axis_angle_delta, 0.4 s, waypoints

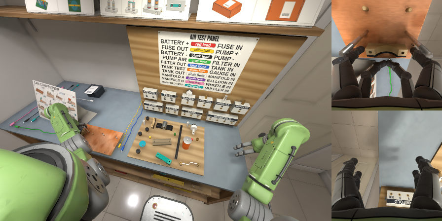R 447 -368 149, 11 -5 -99, -8 99 -6, 126, tips 18 -74 147, 18 74 147, -18 74 147, -18 -74 147. L 376 712 43, 1 14 -99, -100 3 0, 102, tips 18 60 147, 18 -58 147, -18 -6 146, -18 5 147. Base. Camera 110 19 750, 65 15 -74, 23 -97 0

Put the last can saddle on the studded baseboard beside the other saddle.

right position: 0.0 0.0 0.0; index: 0.0 0.0 0.0; middle: 0.0 0.0 0.0; ring: 0.0 0.0 0.0
left position: 0.4 -0.8 7.8; rotation: 0.10 -0.06 -0.99 1.0; gripper: 10.2; thumb: 0.0 0.0 0.0; index: 0.0 0.0 0.0; middle: 0.0 1.8 -0.9; ring: 0.0 -1.8 -0.9
base: 0.0 0.0 0.0
